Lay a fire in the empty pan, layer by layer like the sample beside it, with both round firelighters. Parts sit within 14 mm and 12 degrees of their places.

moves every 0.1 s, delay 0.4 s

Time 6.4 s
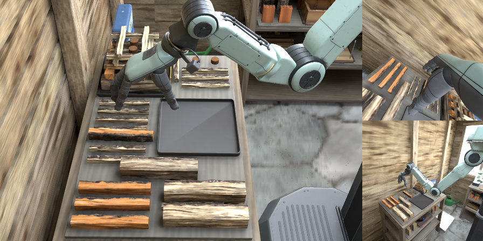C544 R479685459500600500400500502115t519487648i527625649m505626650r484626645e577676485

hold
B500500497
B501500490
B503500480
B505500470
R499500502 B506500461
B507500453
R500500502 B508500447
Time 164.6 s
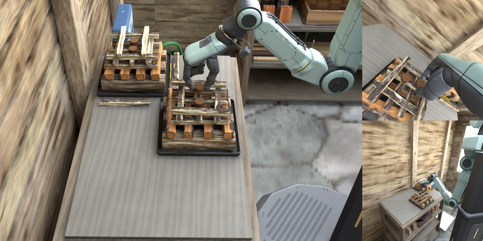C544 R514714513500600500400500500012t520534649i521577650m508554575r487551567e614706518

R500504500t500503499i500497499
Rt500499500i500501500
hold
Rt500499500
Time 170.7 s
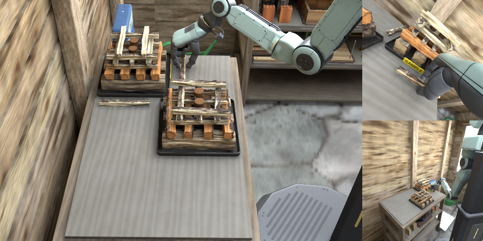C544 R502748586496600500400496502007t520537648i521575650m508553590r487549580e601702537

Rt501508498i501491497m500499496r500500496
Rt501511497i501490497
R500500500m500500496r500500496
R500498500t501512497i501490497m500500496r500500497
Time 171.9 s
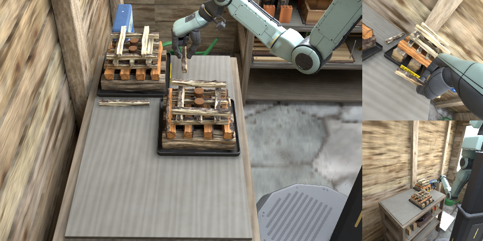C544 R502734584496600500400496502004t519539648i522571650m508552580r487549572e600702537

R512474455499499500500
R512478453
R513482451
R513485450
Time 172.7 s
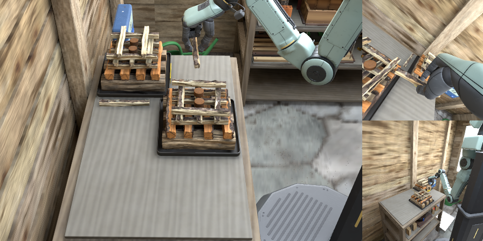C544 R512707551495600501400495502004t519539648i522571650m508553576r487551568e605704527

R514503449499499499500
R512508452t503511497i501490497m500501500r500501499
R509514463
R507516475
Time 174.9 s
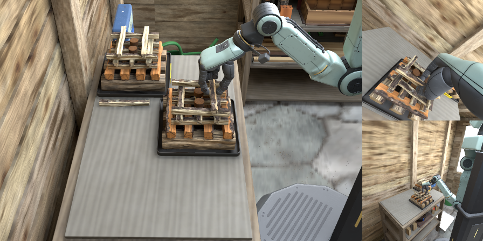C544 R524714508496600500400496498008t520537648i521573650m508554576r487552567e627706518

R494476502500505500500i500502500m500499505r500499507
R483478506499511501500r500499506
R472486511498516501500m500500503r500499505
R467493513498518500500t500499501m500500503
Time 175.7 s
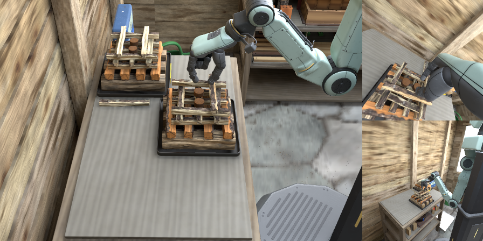C544 R515705511495600498402495517012t520534648i521579650m508552585r487549579e615706517

R466507513499518502500
R466509513499518502500
R467510513499519502500
R467511513499519503500
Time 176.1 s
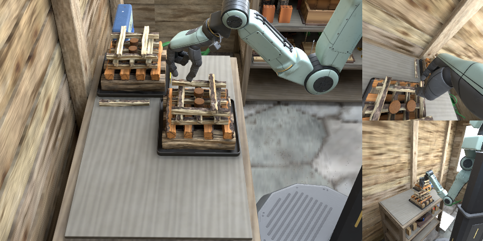C544 R499706517494600497411496545013t520533649i521579650m508552588r487549579e601704516

R468513512500518503500
R468515512500518502500
R469516511500518502500
R470518511500518503500
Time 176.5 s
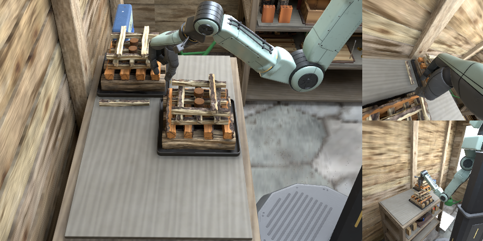C544 R484710522491600497427495568013t520533649i521579650m508552589r487549579e589700514

R471520511500519503500
R473523510500519503500
R474525509500518503500
R479526508500517502500
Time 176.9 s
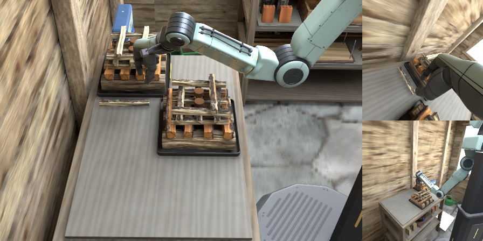C544 R470716528488599499448494585013t520533649i521579650m508552589r487549579e577695513

R483527506500516502500
R488527504500515502500
R493526502500513502500
R496522501500511502500
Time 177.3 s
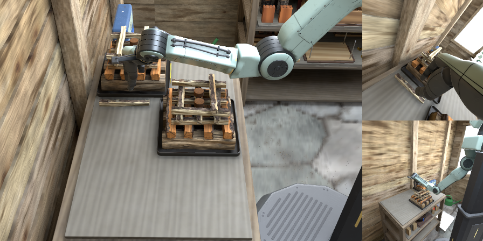C544 R458726532484599503475494597013t520533649i521579650m508552589r487549579e565687511

R498512501
hold
R501500500500500500500
hold
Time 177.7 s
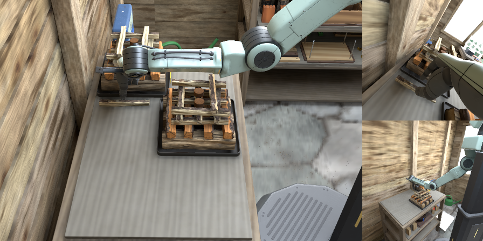C544 R453738534483598506496493600013t520533649i521579650m508552589r487549579e554679510

hold
R500511501
R501520501500501500500
R501519501
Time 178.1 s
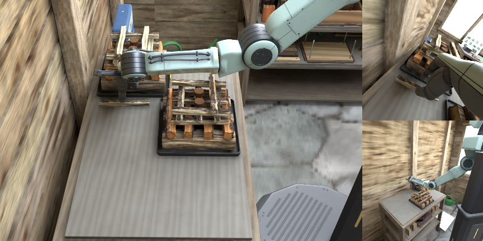C544 R453739534482598507500493600013t520533649i521579650m508552589r487549579e552676509

R500512500t500504500i500497500
R500507500t500507500i501494500
R500503500i501494500
R500501500t500506500i501494500
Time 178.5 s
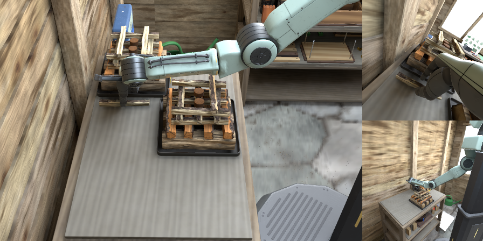C544 R453745534483598507500493600013t520533649i521579650m508552589r487549579e551676509

Rt500502499i500498499
Rt500506498i500494498m500500499
Rt500510497i501491497m500500496r500500496
Rt501513496i502488496
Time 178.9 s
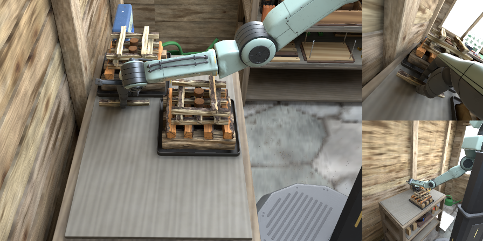C544 R453748534482598507500493600005t520539649i521574651m508552589r487549579e550674509

R500500500m500500496
Rm500500496r500500497
Rm500500496r500500497
R500498500m500500496r500500497
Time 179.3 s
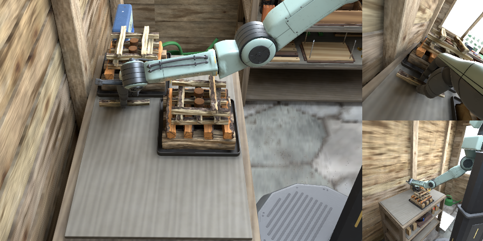C544 R453748534482598507500493600003t519540649i521573650m508552587r487549577e550674509

R500487500500498500500m500500496r500501497
R500475500500496500500
R502471500500492500500m500500497r500501497
R503473499500488500500m500501497r500501497
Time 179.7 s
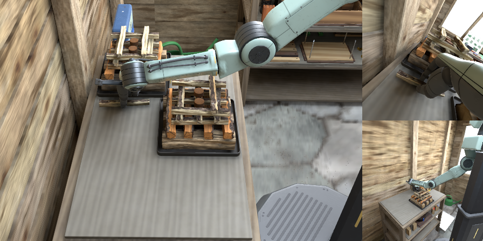C544 R453748534482598507500493600003t519541649i522572650m508553582r487549573e550674509

R505474498500485500500
R507472497500483500500
R510471496501482500500m500501499r500501499
R513471494501482500500
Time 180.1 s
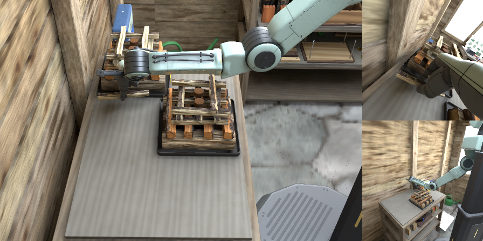C544 R453738534482598505491493599003t519541649i522572650m508553578r487550570e555679510

R516473492500482500500
R518475491500482500500
R520478490500482500500
R522480489500482500500
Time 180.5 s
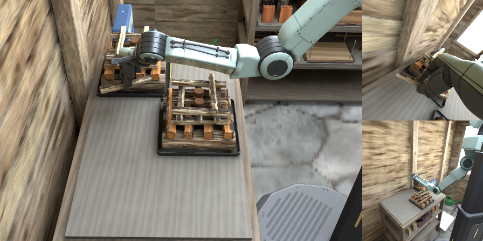C544 R457725532481598501466492594003t519541649i522572650m508554576r487551568e565687512

R524482487499482499500
R525485486499482499500
R526488486500482500500
R527490486500482500500
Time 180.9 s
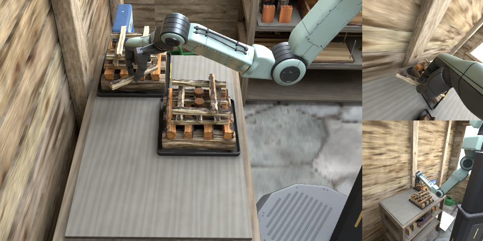C544 R465714528481598496442492581004t519541649i522572650m508554576r487552568e575694514

R527492486499482499500
R528494485499482499500
R528496485500482499500
R528498485500482499500
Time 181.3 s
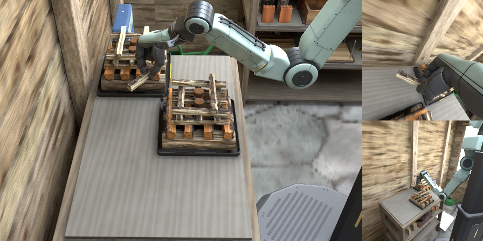C544 R477708522483598491422492562004t519541649i522572650m508554576r487552568e585699515

R528500484499482499500
R528503484499482499500
R526507486499483499500
R521511488499484499500
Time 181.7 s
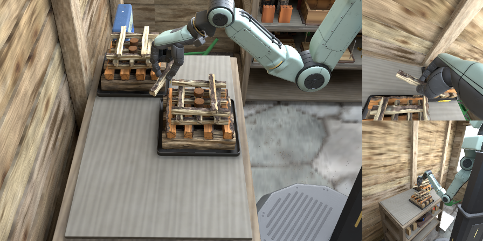C544 R489705515486598488408492538004t519541649i522572650m508554576r487552568e595702517

R515511492499488500500
R507506497499494500500t503511497
hold
hold
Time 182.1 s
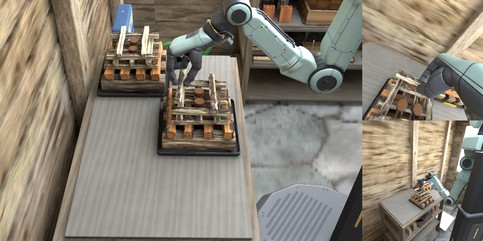C544 R501707508490598484401492512004t519541649i522572650m508554576r487552568e605705518

hold
hold
R500506500500498500500
R499512501500496500500
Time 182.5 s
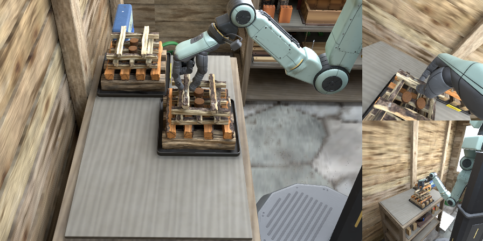C544 R504709507492598483400492504004t520540649i522572650m508554576r487552568e610705518

R499511501
R500506500500499500500t501509498i501492498
R501503500t500503499i500497499
R500502500t500499500i500501500
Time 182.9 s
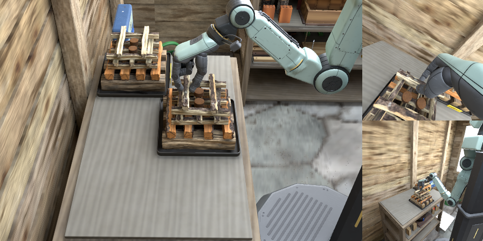C544 R504711507492598483400493502004t521540649i522572650m508554576r487552568e610705518

R500501500
Rt500499500i500501500
Rt500499500
Rt500497500i499503500
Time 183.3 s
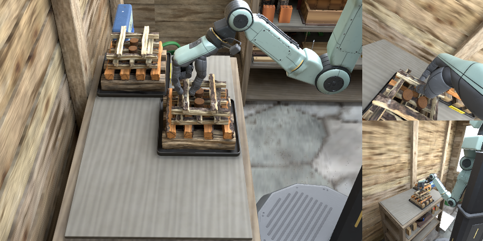C544 R504713507493598482400493500005t520540649i521573650m508554576r487552568e611706518

Rt500497500
Rm500500501r500500501
R500499500t500498500m500501504r500498505
R500488500m500498508r500497508
R500473500m499498510r500497508
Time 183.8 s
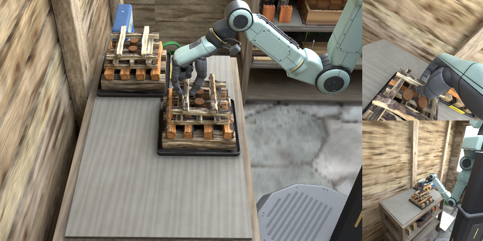C544 R504714507493598482400493500009t520537649i521576650m508554576r487552568e611706518

R500460500t499500500m499499505r500499506
R500453500t499499500i500501500m499501504r500500504
R500458500t500496500i500504500m500500503
R500467500t500493500i499507500m500500503
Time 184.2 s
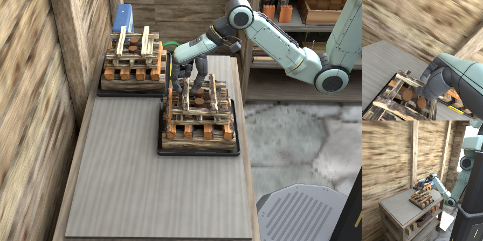C544 R504710507493598482400493500011t520535649i520577650m509553582r487549574e610706518

R500481500t500490500i499510500m500500502r500500501
R500493500t500489500i499511500m500500502
Rt500488500i499511500
hold
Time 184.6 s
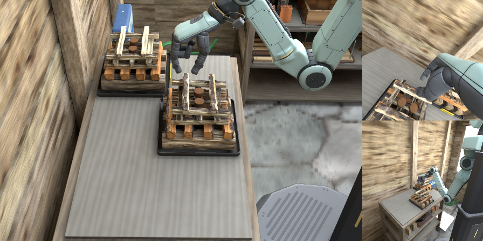C544 R504692507492598483400492500014t519533649i521580650m508553588r487549579e598703519

hold
hold
Ri500501500
hold
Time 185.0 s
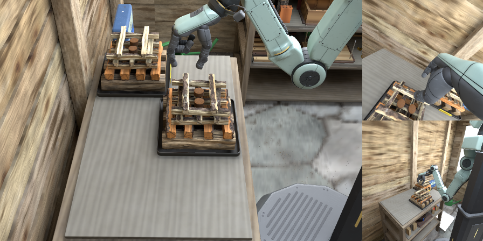C544 R504689507493598483400493500034t519519649i519593650m508553590r487549580e593702519

hold
hold
hold
hold
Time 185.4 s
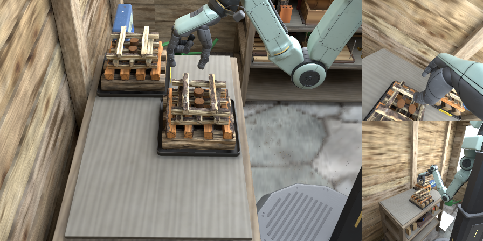C544 R504689507493598482400493500038t519516649i519595650m508553590r487549580e593702519

hold
hold
hold
hold
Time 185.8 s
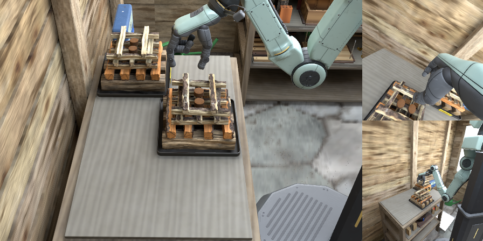C544 R504689507493598482400493500039t519516649i519596650m508553590r487549580e593702519

done
